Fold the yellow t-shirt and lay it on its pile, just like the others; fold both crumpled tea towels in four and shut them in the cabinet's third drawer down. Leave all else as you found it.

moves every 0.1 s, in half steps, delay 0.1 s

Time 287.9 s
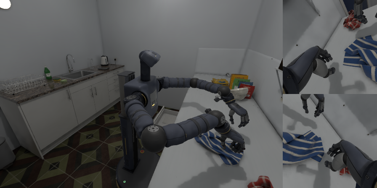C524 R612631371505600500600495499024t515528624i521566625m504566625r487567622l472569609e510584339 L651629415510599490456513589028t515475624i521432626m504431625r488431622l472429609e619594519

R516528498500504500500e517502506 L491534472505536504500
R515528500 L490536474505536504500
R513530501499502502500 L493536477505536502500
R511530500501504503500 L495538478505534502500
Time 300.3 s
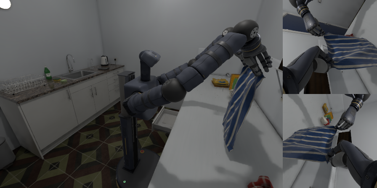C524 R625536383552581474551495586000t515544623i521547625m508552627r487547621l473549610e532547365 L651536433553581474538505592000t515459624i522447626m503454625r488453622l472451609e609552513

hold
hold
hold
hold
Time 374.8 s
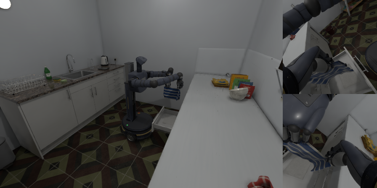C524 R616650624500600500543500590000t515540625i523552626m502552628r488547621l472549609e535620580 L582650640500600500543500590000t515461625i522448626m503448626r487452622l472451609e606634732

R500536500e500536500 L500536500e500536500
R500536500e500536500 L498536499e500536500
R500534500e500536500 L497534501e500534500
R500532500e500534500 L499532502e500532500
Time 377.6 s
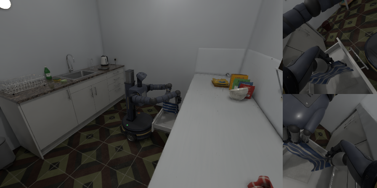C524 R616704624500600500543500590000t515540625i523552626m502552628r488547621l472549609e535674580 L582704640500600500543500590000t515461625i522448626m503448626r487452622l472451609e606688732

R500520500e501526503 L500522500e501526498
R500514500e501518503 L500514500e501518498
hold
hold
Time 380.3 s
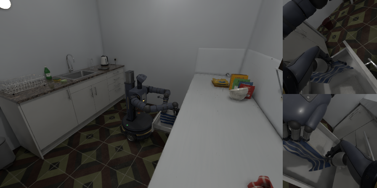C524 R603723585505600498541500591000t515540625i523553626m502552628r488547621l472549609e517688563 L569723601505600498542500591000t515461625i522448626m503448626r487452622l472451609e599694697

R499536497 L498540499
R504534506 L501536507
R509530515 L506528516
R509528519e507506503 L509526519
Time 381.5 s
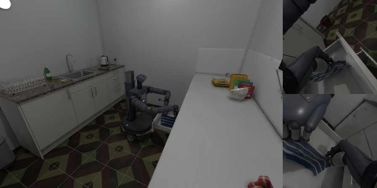C524 R609738598504600498541500591000t515540625i523553626m502552628r488547621l472549609e523695567 L575738614505600497541501591000t515461625i522448626m503448626r487452622l472451609e604703714

R517506536e518498514 L516506538
R517510536e519498515 L515510535
R516516533 L514516533
R516516533 L514518533
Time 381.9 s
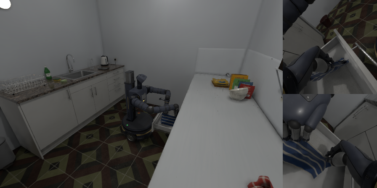C524 R612740606504600497541500591000t515540625i523553626m502552628r488547621l472549609e527695570 L579740622505600497541501591000t515461625i522448626m503448626r487452622l472451609e605705722

R514516533 L514518533
R514518533 L514518533
R514520533 L513518534
R516518533 L515516535
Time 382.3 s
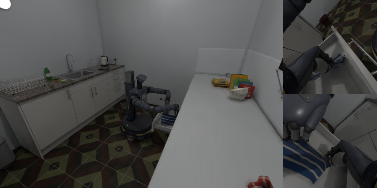C524 R615744613505600498541500591000t515540625i523553626m502552628r488547621l472549609e530697574 L582744629505600497541501591000t515461625i522448626m503448626r487452622l472451609e605708729

R515516531 L514516533
R509510519 L507510519e499498522
hold
L500500500
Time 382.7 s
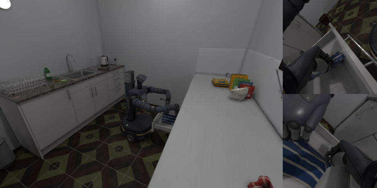C524 R618746619504600498541500591000t515540625i523553626m502552628r488547621l472549609e533698576 L584746634505600497542501591000t515461625i522448626m503448626r487452622l472451609e605708734

hold
hold
hold
hold
hold
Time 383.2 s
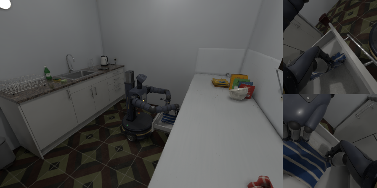C524 R618747618505600498541500591000t515540625i523553626m502552628r488547621l472549609e533698576 L584747634505600497542500591000t515461625i522448626m503448626r487452622l472451609e605708734

R507510510 L506510511
R512522521 L512520523502500501500
R516528529 L514528528
R515526526502500501500 L514528528
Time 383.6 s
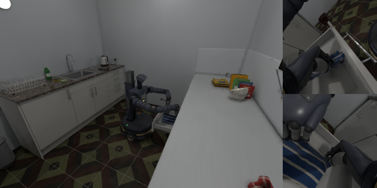C524 R620750621505600498541500591000t515540625i523553626m502552628r488547621l472549609e534699578 L586750637504600498542500591000t515461625i522448626m503448626r487452622l472451609e605709737

R515526526 L512526527
R515526526 L514526528501500503500
R514526528499500502500 L514526528
R513526525 L515524526
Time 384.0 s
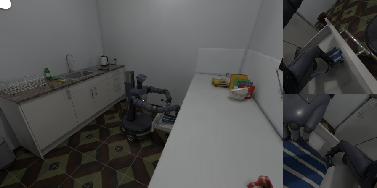C524 R623756628503600498541500591000t515540625i523553626m502552628r488547621l472549609e539703585 L589756644503600498542500591000t515461625i522448626m503448626r487452622l472451609e603713744

R512524523 L512524523
R511520518 L509520519
R510518516502500501500 L510520518
R510518518 L510520518501500503500
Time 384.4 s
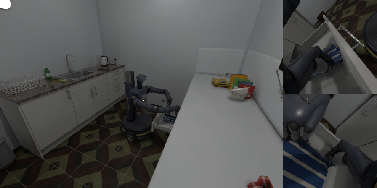C524 R625761632503600499541500591000t515540625i523553626m502552628r488547621l472549609e541706589 L591761649503600498542500591000t515461625i522448626m503448626r487452622l472451609e602715749

R510520518e511500518 L508520517
R510518518500500500500e512502521 L508518517
R510516516 L509518519
R508518517 L510518518502500501500
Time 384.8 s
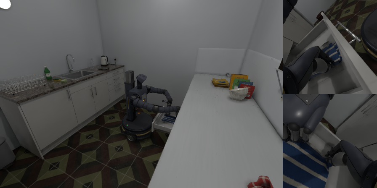C524 R627764636502600499541500591000t515540625i523553626m502552628r488547621l472549609e543706593 L593765652502600499542500591000t515461625i522448626m503448626r487452622l472451609e601716751

R508518512501500503500 L507518514503500503500
R505514509 L505514509
R503508503501500503500 L502508505
R502502501
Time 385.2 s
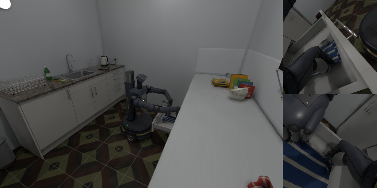C524 R628768638500600500541500591000t515540625i523553626m502552628r488547621l472549609e545709598 L595768654500600500542500591000t515462625i522448626m503448626r487452622l472451609e600717754

hold
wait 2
Rt504534484m503487493 L500498500t504466483i497520491m501510494
R500496500t502522490i497490495m502495495r499506501l499506501 L500496500t503477490i498511495m501503497r500495500l499494501
Rt500501497i498505499m500508498r499514501l499514501 Lt501499497i499495499m501491499r500487500l499488501
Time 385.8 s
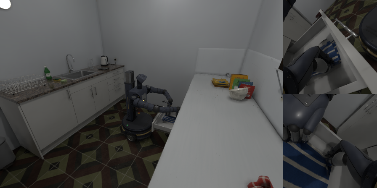C524 R628768638500600500541500591000t517540626i524553626m506552628r488547621l472549609e545709598 L595768655500600500542500591000t514461625i522448626m502448626r487452622l472451609e600717754

R500498500t498487499i499511499m498513499r499519501l500521501 Lt501512499i500485499m501485499r500483501l501483500
Rt498483500i498515499m499514499r501513500l501516500 Lt501515500i499486499m501486500r501488500l500485500
Rt499484500m499511499r501509499l501508499 Lt500515501i500486500m500490500r500491499l501492499
Rt500493500i499506500m499505499r501505499l501503499 Lt500506500i500495500m500497500r500495499l500495499
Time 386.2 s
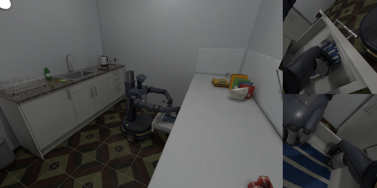C524 R629767638500600500541500591023t515528624i522566625m504566626r487565622l472569610e545709598 L595768655500600500542500591023t515472624i521434625m504433625r488436622l472433610e600717754

R500498500t500499500i500501500m500501500 L500496500
R500486500i500499500 L500486500i500501500r500498500
R500474500 L500474500
R500468500 L500468500
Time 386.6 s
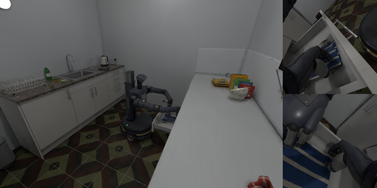C524 R629766638500600500541500591029t515525624i521569625m504569625r488569621l473571609e546708598 L595766655500600500542500591029t515475624i521431625m504432625r487432622l472430609e600716754

R500468500 L498468499
R500466500 L498468499e506478501
R498464499 L498464499e506478501
R493454497 L495454496
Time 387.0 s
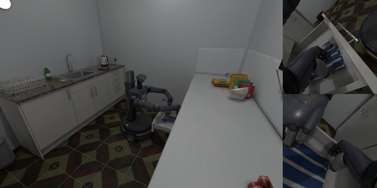C524 R629758638500600500541500591028t515525624i521568625m504568626r488569621l473571609e545704596 L594759655501600500542500591029t515475624i521432625m504432625r487431622l472430609e601712754

R491442491e494466480 L491444491
R488438488e489458475 L488436488
R487436490e492464479 L488436488
R488436488e491468481 L489438491
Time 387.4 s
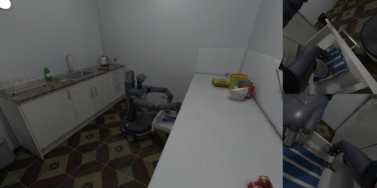C524 R626746636500600500541500591028t515525624i521568625m504568626r488569621l473571609e543696591 L592746653501600500542500591029t515475624i521432625m504432625r487431622l472430609e603707751

R490436489 L489436491
R489436491 L487436490
R489442491 L488440488
R492462494 L494462493
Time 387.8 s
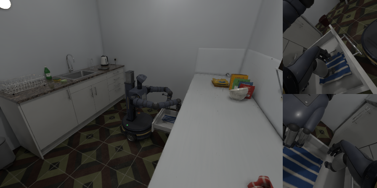C524 R624734635500600500541500591028t515525624i521568625m504568626r488569621l473571609e542691589 L590734651500600500542500591029t515475624i521432625m504432625r487431622l472430609e604703749

hold
L500500500
hold
hold
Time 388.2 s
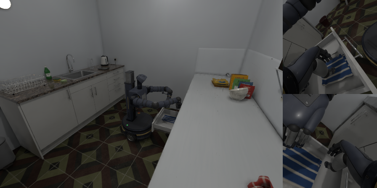C524 R623729634500600500541500591028t515525624i521568625m504568626r488569621l473571609e541689588 L589730650500600500542500591029t515475624i521432625m504432625r487431622l472430609e605701747

R500498500e500494500 L500498500e499492502
R500492500e500488500 L500492500e499488502
R500484500e500482500 L500484500e500482500
R500478500e500478500 L500478500e500476500
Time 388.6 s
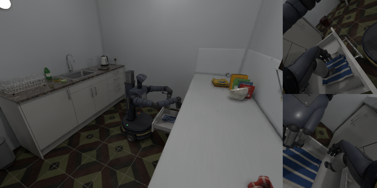C524 R623728634500600500541500591028t515525624i521568625m504568626r488569621l473571609e541687588 L589728650500600500542500591029t515475624i521432625m504432625r487431622l472430609e605698747

R500470500e500470500 L500470500e500470500
R500464500e500464500 L500464500e500464500
R500458500e500458500 L500460500e500458500
R500454500e500454500 L500454500e500454500
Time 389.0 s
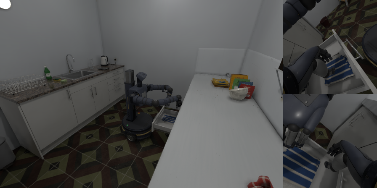C524 R623720634500600500541500591028t515525624i521568625m504568626r488569621l473571609e541679588 L589720650500600500542500591029t515475624i521432625m504432625r487431622l472430609e605690747

R500448500e500452500 L500448500e500452500
R500442500e500450500 L500442500e501450498
R500444500e500450500 L500444500e501450498
R500454500e500454500 L500452500e500454500
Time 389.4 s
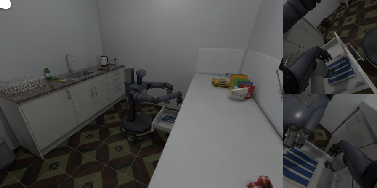C524 R623708634500600500541500591028t515525624i521568625m504568626r488569621l473571609e542668588 L590708650500600500542500591029t515475624i521432625m504432625r487431622l472430609e605680747

R500456500e500454500 L500456500e500454500
R498454499e500454500 L498454499e500454500
R498458499e500460500 L498460499e500460500
R500468500e500466500 L500468500e500468500
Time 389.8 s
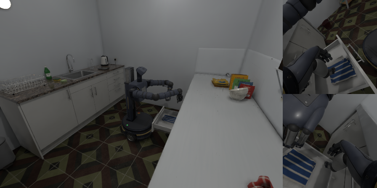C524 R623699634500600500541500591028t515525624i521568625m504568626r488569621l473571609e541659588 L589699650501600500542500591029t515475624i521432625m504432625r487431622l472430609e605670747

R500466500e500464500 L500464500e500464500
R500468500e500468500 L500466500e500466500
R500468500e500470500 L500470500e500470500
R500466500e500466500 L500468500e500466500
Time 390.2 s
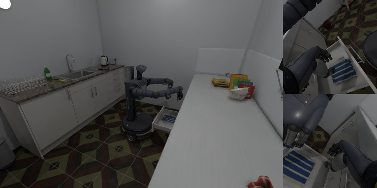C524 R623692634500600500541500591028t515525624i521568625m504568626r488569621l473571609e542652588 L589692650500600500542500591029t515475624i521432625m504432625r487431622l472430609e605663747

R500466500e500466500 L500466500e500466500
R498468499e500468500 L499466502e498470499
R500462500e500464500 L500462500e500462500
R500462500e500462500 L500462500e500460500
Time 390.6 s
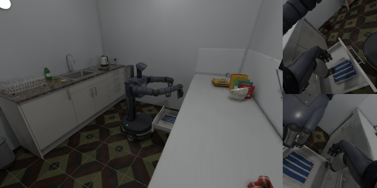C524 R623684634500600500541500591028t515525624i521568625m504568626r488569621l473571609e542644588 L589684650500600500542500591029t515475624i521432625m504432625r487431622l472430609e605655747

R499462502e500462500 L500462500e500462500
R500460500e500460500 L500462500e500462500
R500460500e500460500 L498460499e500460500
R498460499e500460500 L498460499e500460500
